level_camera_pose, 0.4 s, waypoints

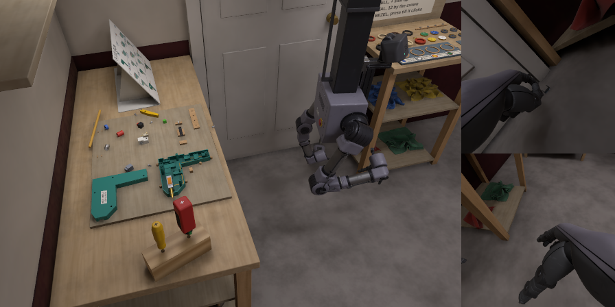R 717 1503 1430, -37 82 43, 92 39 7, 96, tips 15 -12 123, 26 105 124, 5 106 125, -16 106 122, -40 102 103. L 568 1817 1917, -1 93 37, -24 35 -91, 0, tips 33 -78 95, 26 -110 121, 5 -40 64, -11 -38 59, -27 -36 55. Base. Camera 1846, -2 68 73, 100 4 0
R679876607463582543592539507096t500500500i500500500m500500500r500500500l500500500 L642954729499593537476535409000t500500500i500500500m500500500r500500500l500500500 B500500500

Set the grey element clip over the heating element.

L646949736491586549443536426000t501500500i500501501l500500501
